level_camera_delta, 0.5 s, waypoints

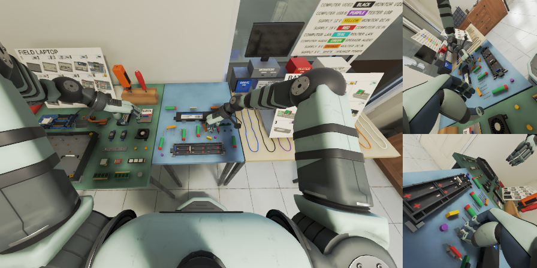R 56 585 392, 0 100 0, -100 0 -3, 0, tips 12 34 105, 20 46 106, 5 46 105, -8 34 53. L -274 428 321, 0 100 0, -94 0 -35, 30, tips 12 -18 104, 18 -61 105, 3 -61 105, -10 -61 102. Base. Head 0 58. Camera 607, 0 85 53, 100 0 0

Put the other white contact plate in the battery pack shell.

R490463469t502514495i499494498m499495497r500500497 L500500500500500500501t500500500r500500500
